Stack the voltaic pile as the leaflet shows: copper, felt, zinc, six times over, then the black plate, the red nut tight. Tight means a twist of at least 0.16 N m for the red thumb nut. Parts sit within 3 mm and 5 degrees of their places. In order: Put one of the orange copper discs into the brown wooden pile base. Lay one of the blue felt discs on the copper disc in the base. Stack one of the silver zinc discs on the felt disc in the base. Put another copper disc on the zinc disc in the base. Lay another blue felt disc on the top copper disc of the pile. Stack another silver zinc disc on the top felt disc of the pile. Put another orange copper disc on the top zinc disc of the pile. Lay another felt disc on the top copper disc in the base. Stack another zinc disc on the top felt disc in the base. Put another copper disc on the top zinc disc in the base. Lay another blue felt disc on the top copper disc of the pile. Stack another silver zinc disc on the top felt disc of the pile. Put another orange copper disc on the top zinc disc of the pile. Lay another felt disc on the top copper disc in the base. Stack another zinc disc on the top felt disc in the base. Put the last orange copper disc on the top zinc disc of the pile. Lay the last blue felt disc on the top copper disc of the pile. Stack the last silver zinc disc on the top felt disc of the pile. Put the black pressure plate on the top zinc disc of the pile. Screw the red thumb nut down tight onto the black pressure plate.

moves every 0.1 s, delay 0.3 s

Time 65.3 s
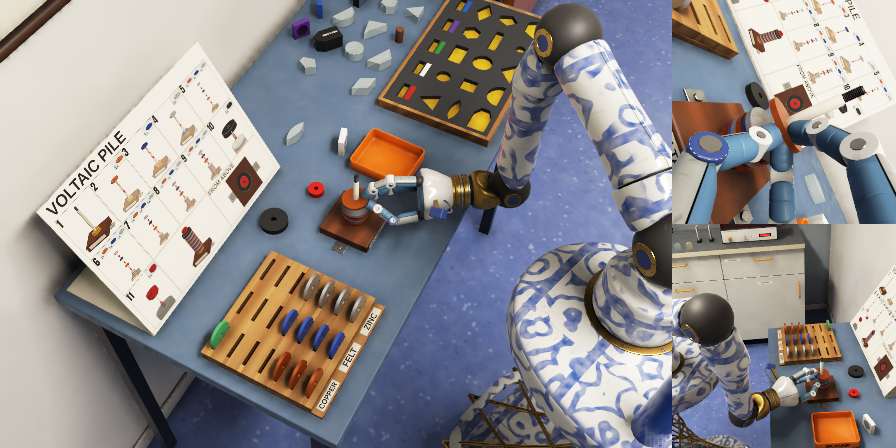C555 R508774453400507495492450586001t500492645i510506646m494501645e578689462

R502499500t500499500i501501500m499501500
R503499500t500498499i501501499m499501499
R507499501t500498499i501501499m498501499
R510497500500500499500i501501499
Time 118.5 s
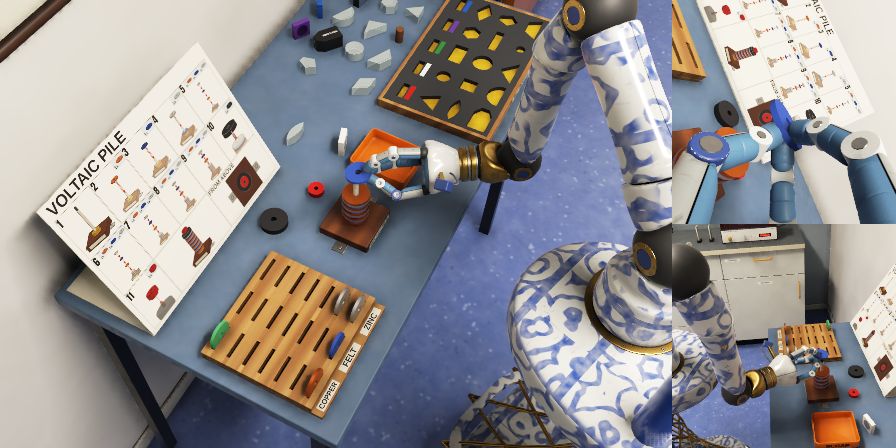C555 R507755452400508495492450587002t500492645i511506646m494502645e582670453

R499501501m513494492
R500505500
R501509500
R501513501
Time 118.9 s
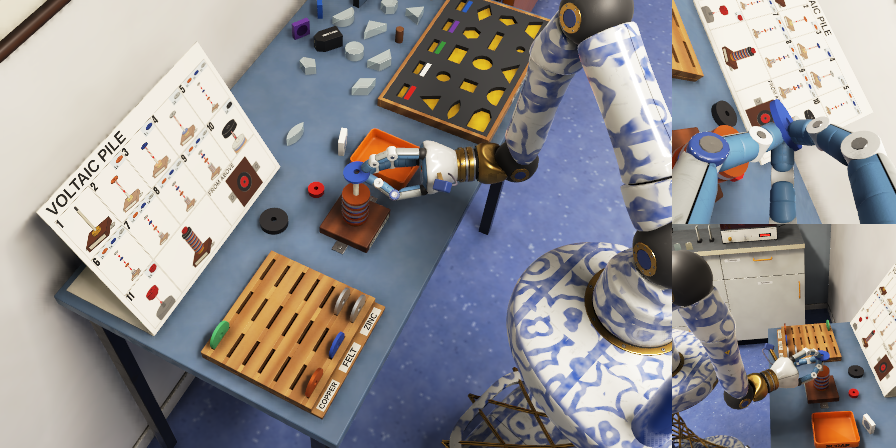C555 R507756453400507495492450586002t500492645i511506646m494502645e582671454

R500517500e493516507
R500518500e492517506
R500515500
R500508499
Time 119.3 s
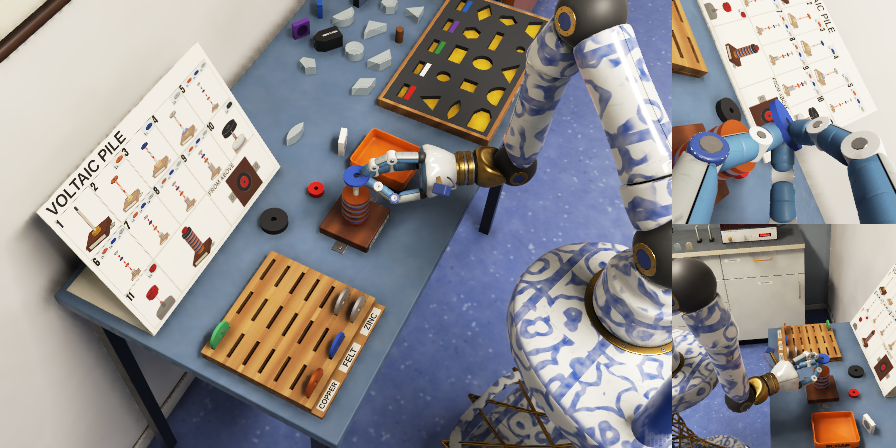C555 R507760453400507495492450587002t500492645i511506646m494502645e581674456

hold
R500501500
hold
Rt500507496i490494494m510496494
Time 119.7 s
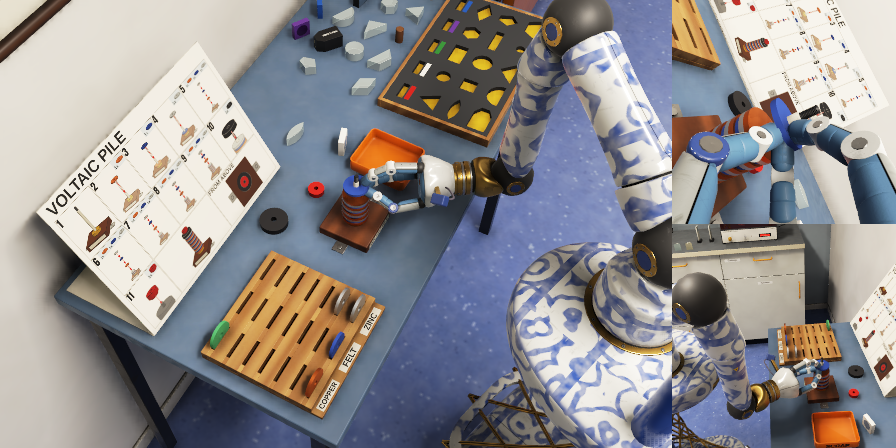C555 R507766453400507495492450587002t500492645i511506646m494502645e578680459

R501499500t500502499i496498498m503498498
Rt500499500i501500500m499500500
R502500500t500499500i501501500m499501500
R503500500t500498500i501501500m499501500
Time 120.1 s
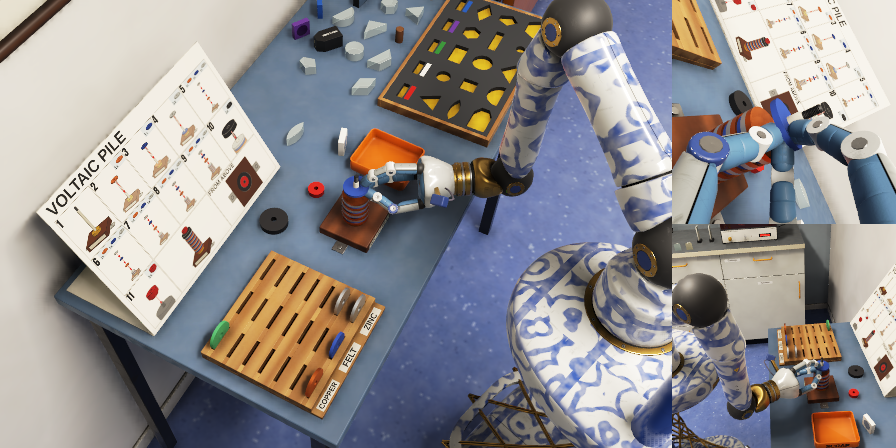C555 R507766453400507495492450587002t500492645i511506646m494502645e578681459

R506499500t500498500i501501500m498501500
R510497499500500499500t500498500m498501500
R510491494499503493500m498502500
R505486488498506485500t500498500m496503500
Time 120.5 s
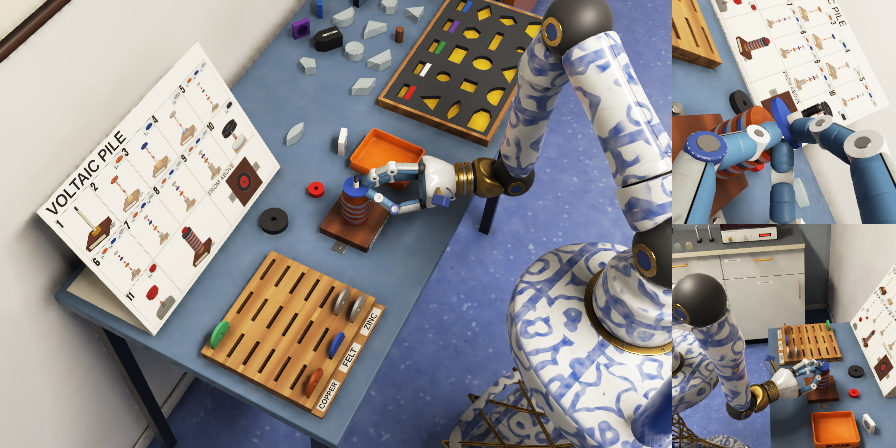C555 R508766453400507495492450587006t500490646i513507646m492503646e579681459

R493488482497508479500t500498500m496503500
R483494480496509476500t500498501m497503501
R477498480495509476500t500498501
R476499480495509475500
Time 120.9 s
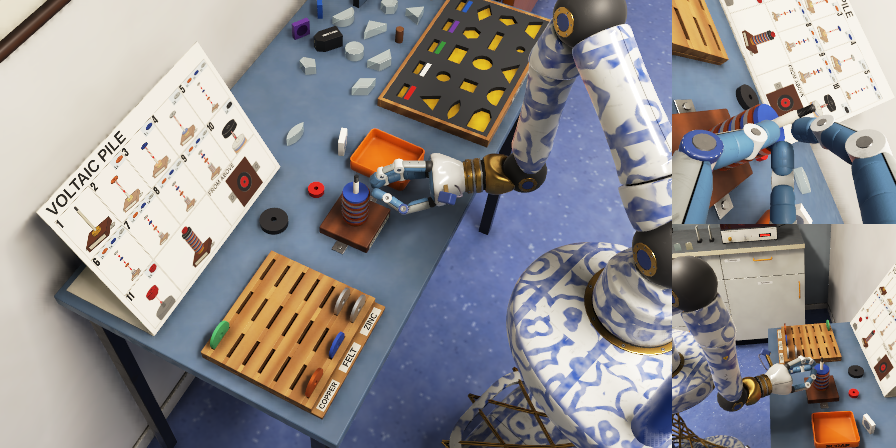C555 R511763451402518500491452588010t500487646i514507646m490505646e580670453

R478500478494510475500
R480500476494510475500
R484501472494509475500
R488502468493508475500
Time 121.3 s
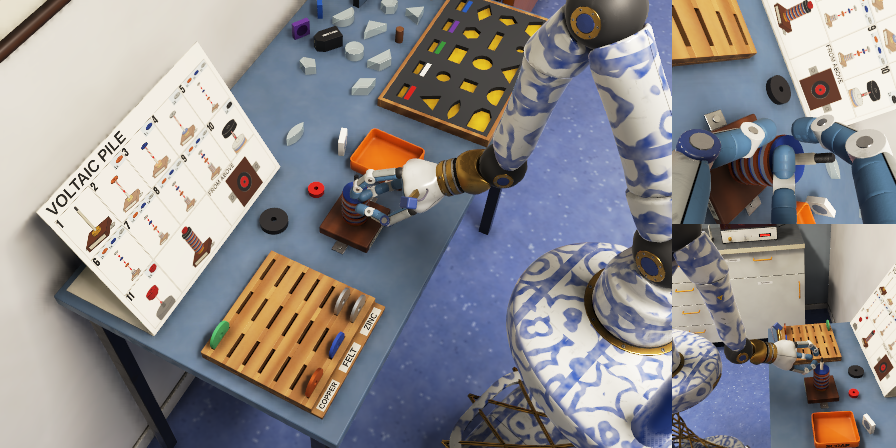C555 R503763442415552510487462592014t500485647i514507646m487508647e576651430

R492503463492507475500
R496504461492507474500
R498507461492507474500
R498511463492506475500e472513478
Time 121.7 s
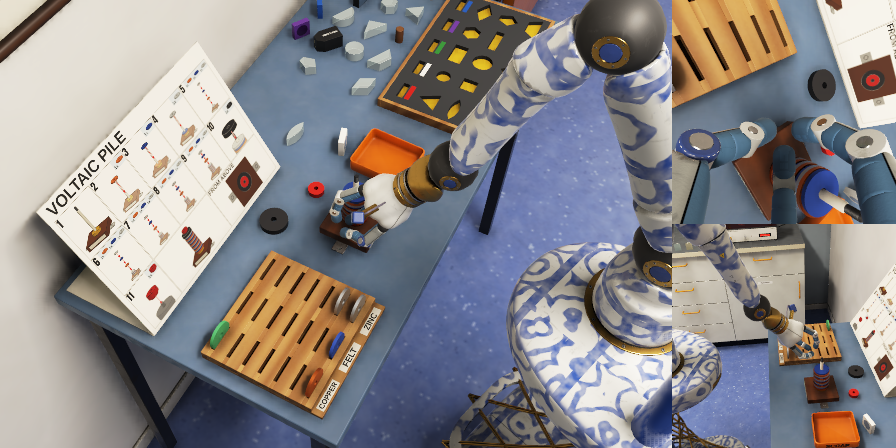C555 R497764430442580513489476596015t500485647i514507646m487508647e573644411

R497518470493505475500e466521492
R496522478493505477500e463527499
R497521488495503485500
R500517497498501494500
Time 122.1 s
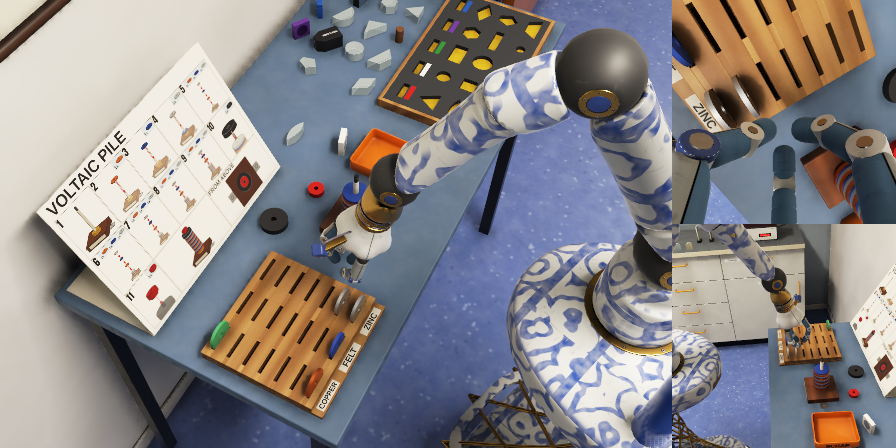C555 R497768412477597506492492599015t500485647i514507646m487508647e564646397

R501509501
hold
hold
R500500500
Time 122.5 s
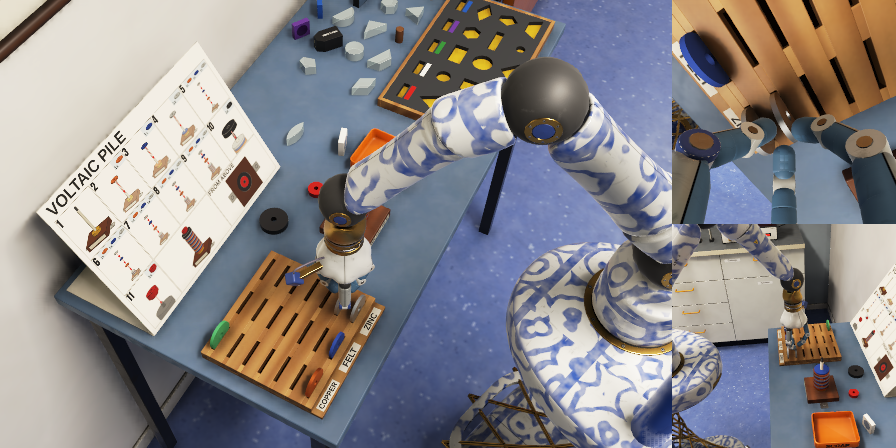C555 R497777405500600500496500600015t500485647i514507646m487508647e552655396

R500501500t500503500i498499500m502498500
R500504500t500505500i496498500m504497500
R501507500t500505500m505497500
R501506500t500505500i496498500m505498500
Rt500499500i500501500m505498500
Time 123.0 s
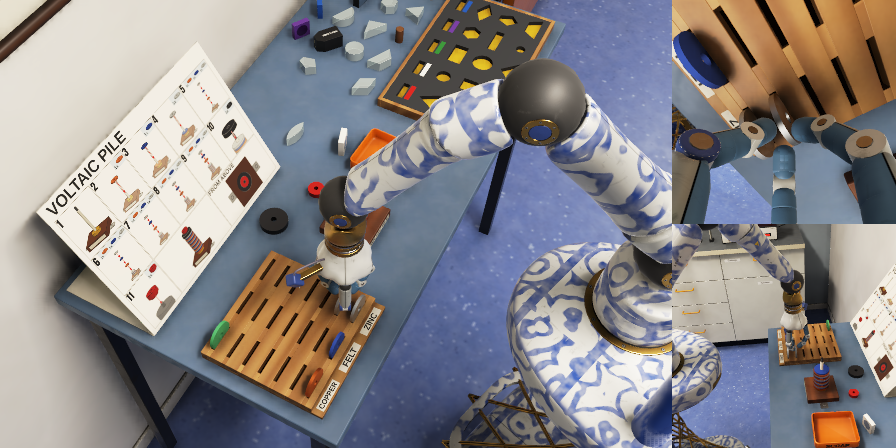C555 R497778405500600500496500600012t500486647i513507646m488507647e551656397

Rt500499500m505497500
R500500500t500504498i494497497m505498497
Rt500511495i486492493m511494492
Rt500516492i480489488m517491487
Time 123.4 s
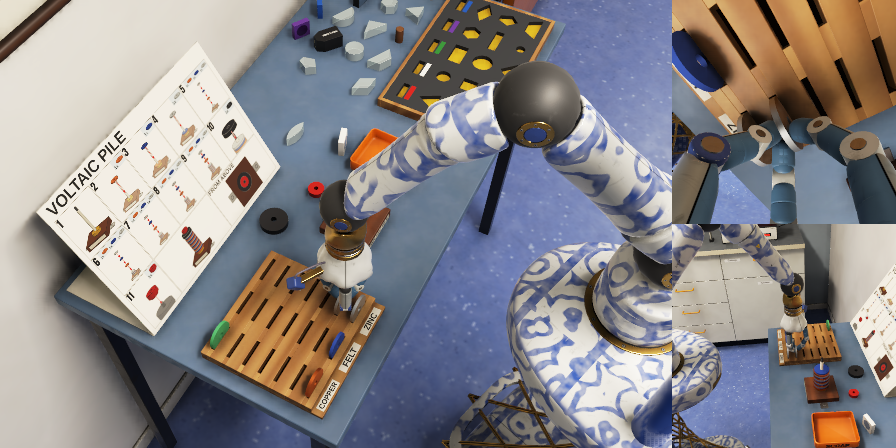C555 R497780405500600500496500600006t500490647i512507647m492504647e550656397

Rt500515492i480488487m518491487
R500498500
R500494500
R500488500500500501500m517491488
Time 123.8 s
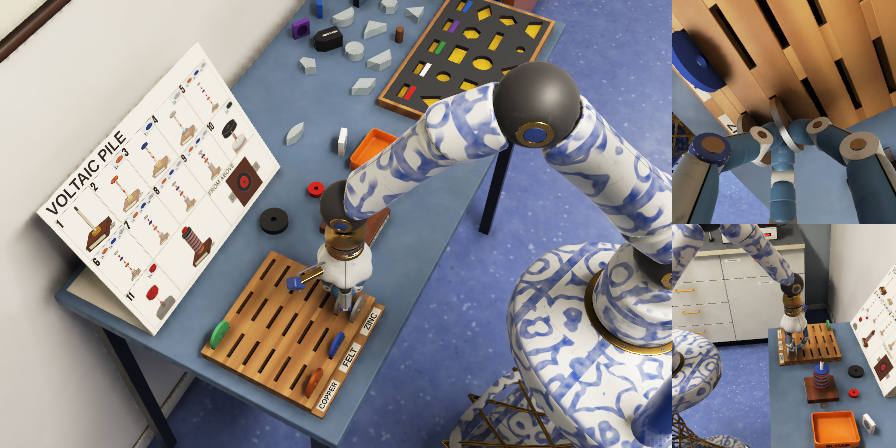C555 R497780405500600500496500600001t500492646i510506647m494502646e550656397

R500479502503499506500
R500472507505498512500
R497470518508497517500
R494471531510497521500
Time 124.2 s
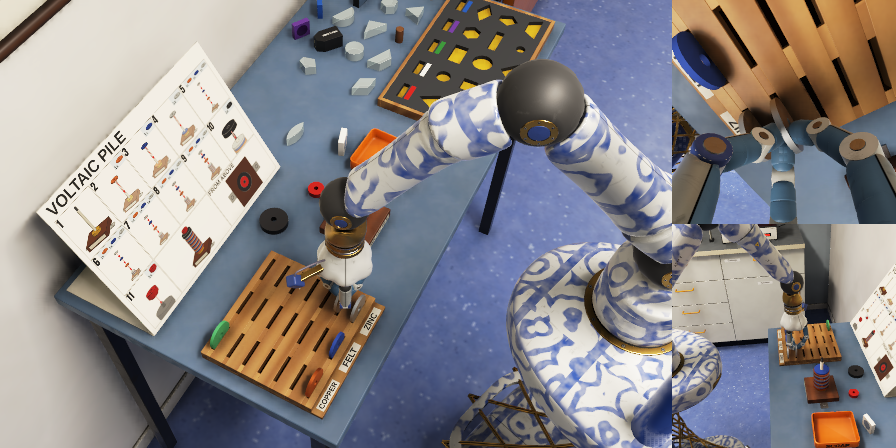C555 R497777405499600500496500600001t500493646i510506647m494502646e552655397

R492475541510496523500
R492479548510494524500
R495485551510493524500
R499489549510493524500
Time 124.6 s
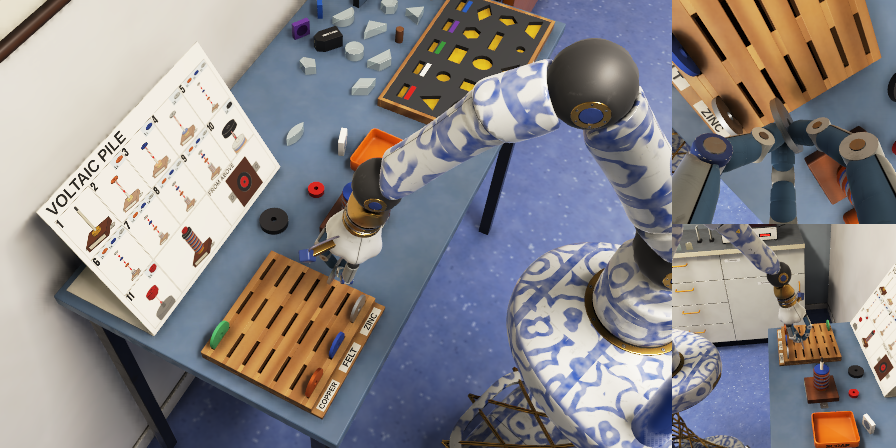C555 R494765414474596510494488599001t500493646i510506646m494502646e564645395

R507492541509492524500
R514495532508491524500e512507539
R522497521506490524500e508511537
R528499512505489524500e505516541
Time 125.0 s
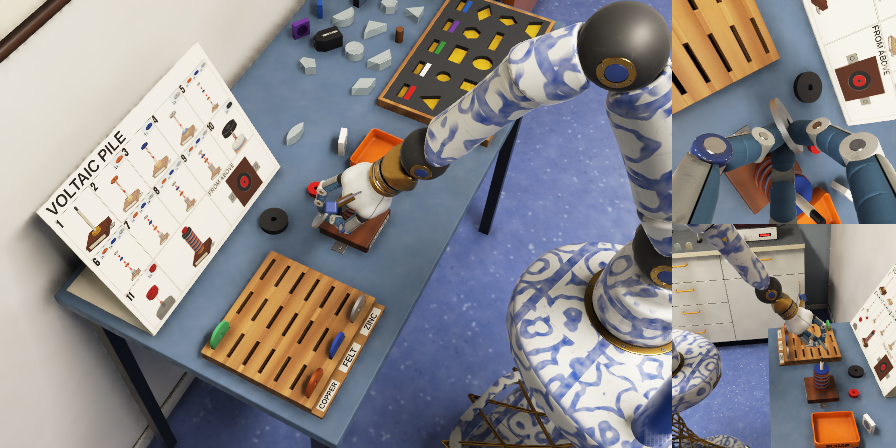C555 R491757435441579519492471595001t500493646i510506646m494502646e573642407

R531499507505488525500e504524547
R529500506504488525500
R523502510502488525500
R516505515501488524500
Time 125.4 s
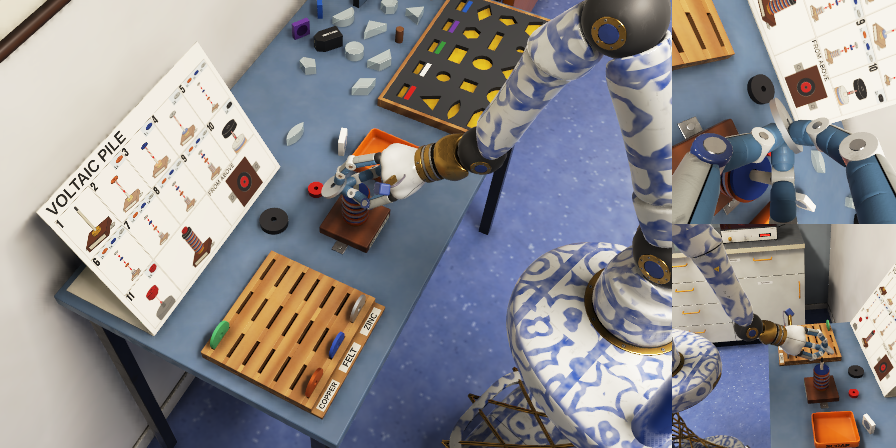C555 R499755445415551515491458591001t500493646i510506646m494502646e577646424

R505508516501491518500
R497508513501495511500
R496505507500497505500
R499502502500499502500
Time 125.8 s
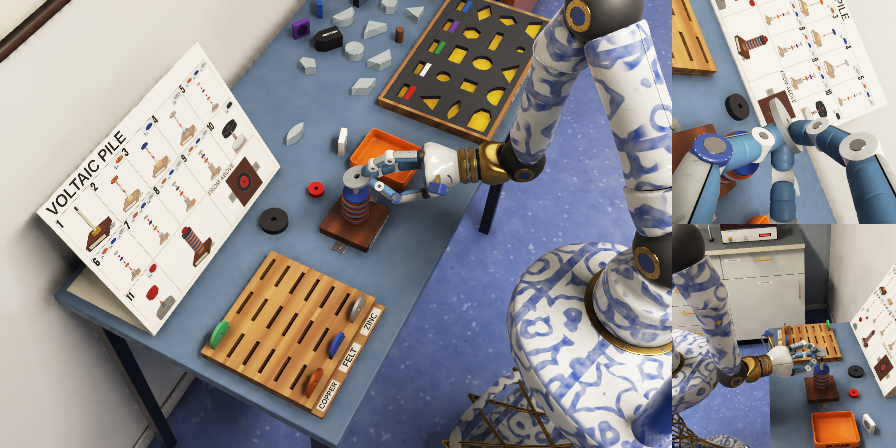C555 R508754449401517500492452587001t500493646i510506646m494502646e579662446

R500501500
hold
hold
hold
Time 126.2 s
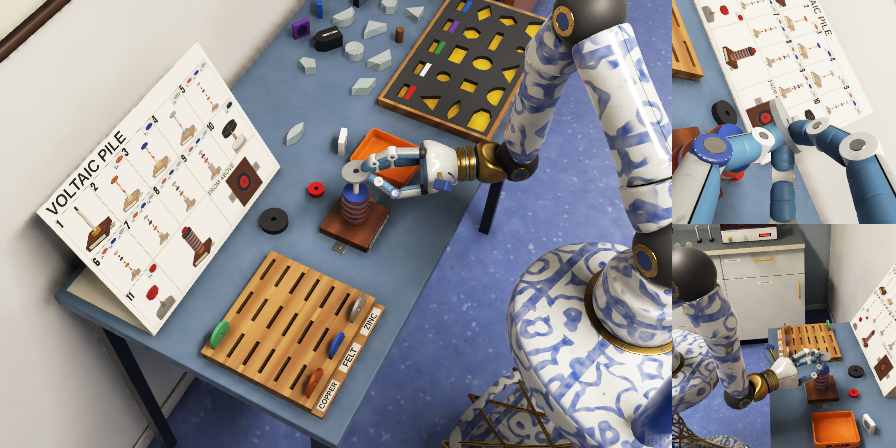C555 R507756453400507495492450586001t500493646i510506646m494502646e579670453

R500502499
R500505499
R500507500
R501511500
R501514500
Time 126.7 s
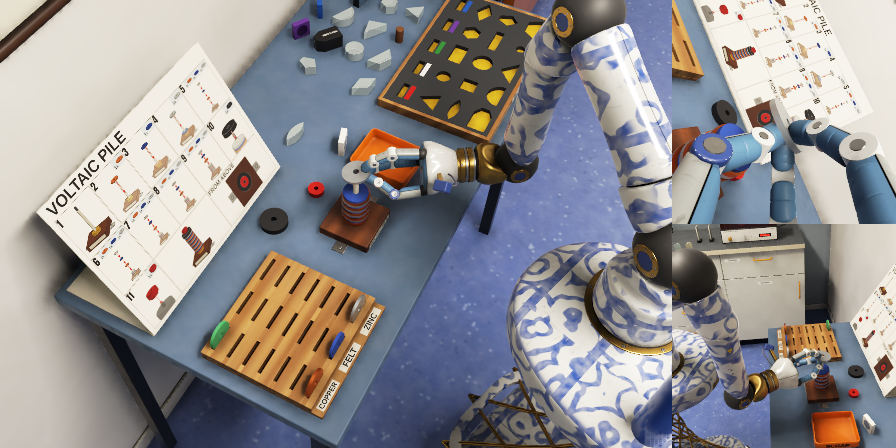C555 R507756453400507495493450586001t500493646i510506646m494502646e579671453

R500514500
R500512499
R500507499
R500502500
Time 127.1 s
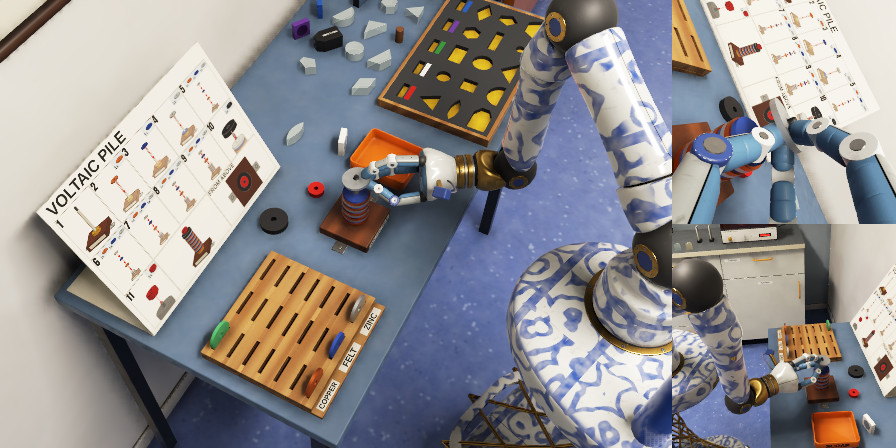C555 R507761453400507495493450586001t500493646i510506646m494502646e578676456

hold
hold
Rt500510494i485491491m513493491
R501500500t500503498i495497497m505498497
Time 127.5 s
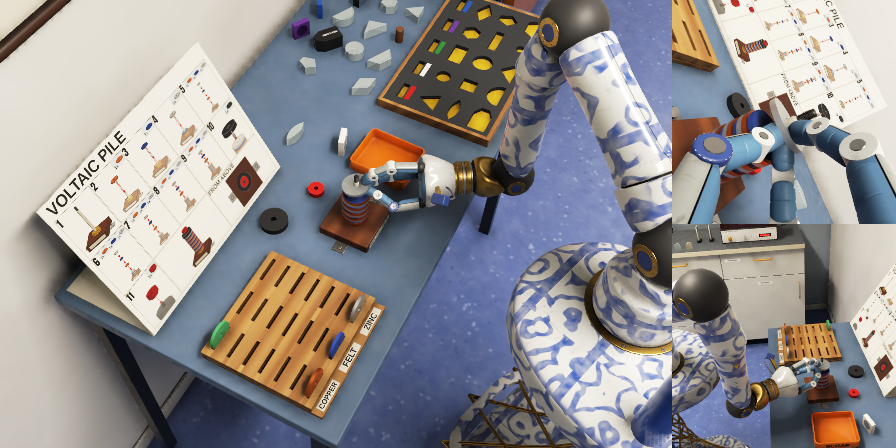C555 R507765453400507495493450586001t500493646i510506646m494502646e577679457

R502500500t500499500i501500500m499500500
R503499500t500499500i501501500m499501500
R507499500t500499500i501501500m499501500
R510497499500500499500t500498499i501501499m498501499
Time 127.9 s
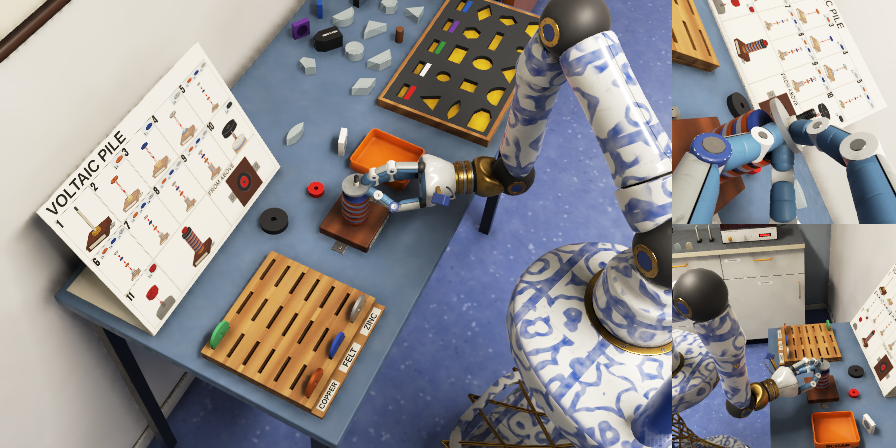C555 R508765453400507495493450586002t500492646i511507647m494502646e577679457

R509491493498501494500t500496499i503501499m497502499
R504486485497503489500t500496500i502501500m495503500
R490488477496504484500i501500500
R476494473495505479500t500498501i499499500m498502501
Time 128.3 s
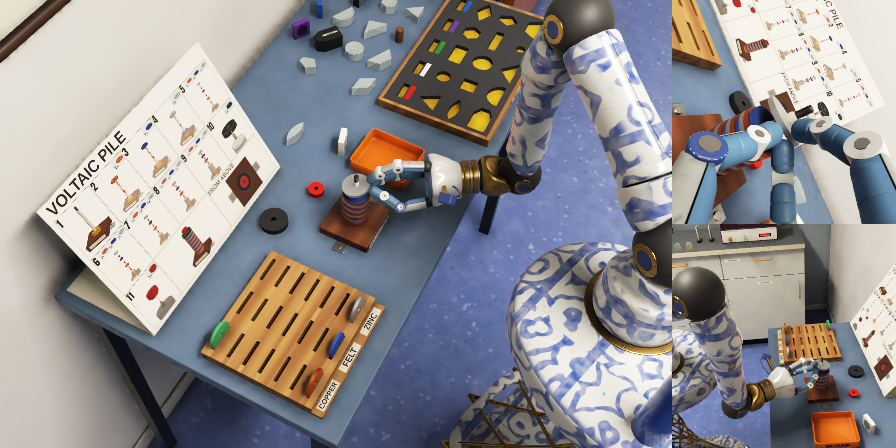C555 R511764452400509496492451587007t500490646i513508647m491503646e578678457

R466498473494505476500m499502501
R462500474494506475500
R461501472494506474500t500499500
R464501468494507474500
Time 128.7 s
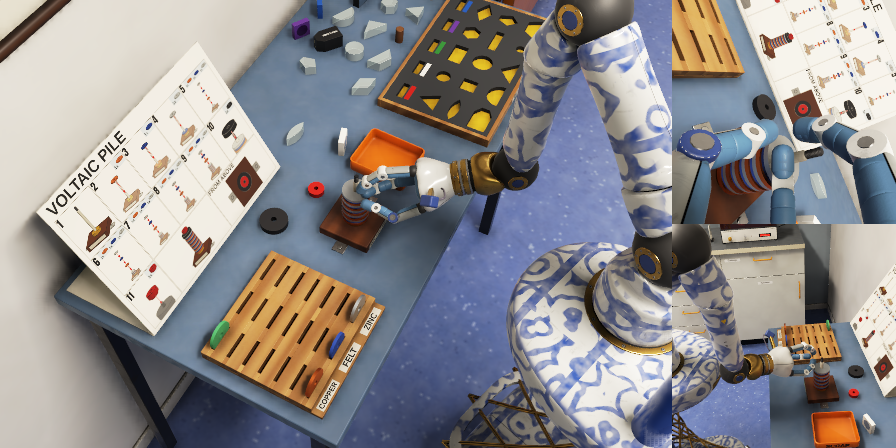C555 R504761442406535501486460590013t500486646i514508646m487506646e576661443

R471501459495507474500
R479502450495507474500
R488502442495507475500
R494502436495507476500
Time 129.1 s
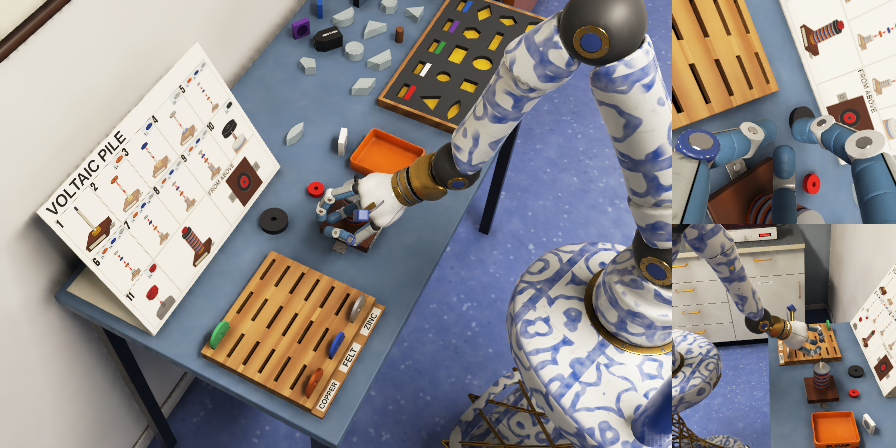C555 R489762429426567504482474595014t500485646i513508646m487508647e572648421

R498502434496506477500e485501446
R500504435497506478500e484507457
R500508438497507479500
R499512441497507479500
